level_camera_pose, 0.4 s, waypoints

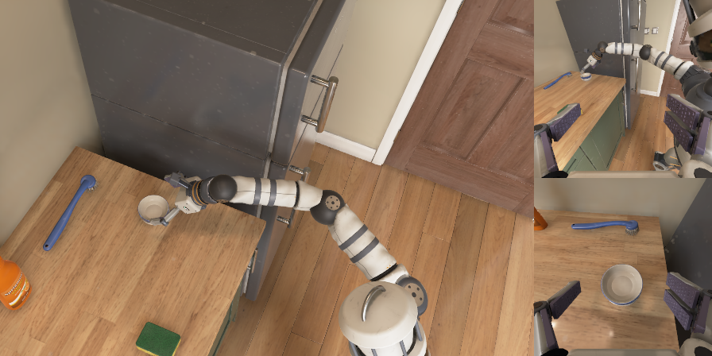R -152 1340 763, -71 68 19, 26 0 97, 120. L 143 1186 210, -3 30 95, 100 5 2, 120. Camera 1432, 8 84 54, 99 -10 0
R462835441429568519526500597120 L536797302497530595600505502120

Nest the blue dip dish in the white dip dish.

R474822438429568518526501597120 L536797302497531595600505502120
